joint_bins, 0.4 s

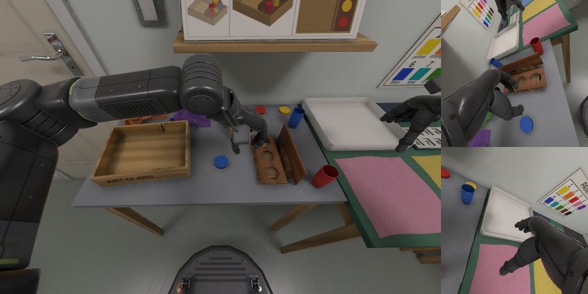R joints 110 91 -81 115 -107 80 -137, 447 -470 172, 0 0 -100, 94 -34 0, 96, tips 15 -12 123, 21 106 124, 4 106 125, -13 107 122, -28 104 102. L joints 104 22 -81 111 81 -65 28, 420 -74 142, 0 0 -100, -43 90 0, 40, tips 15 -19 124, 24 -74 125, 6 -74 125, -10 -40 66, -22 -39 59. Torso joints 178. Base. Head 0 42. Camera 160 -3 472, 62 0 -79, 0 -100 0

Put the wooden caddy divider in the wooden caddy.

128 128 128 128 128 128 128 255 128 128 128 128 128 128 128 128 128 128 128 128 128 128 128 128 118 128 118 129 129 122 107 128 128 128 128 128 128 128 128 128 128 128 128 128 128 128 128 128 128 128 128 128
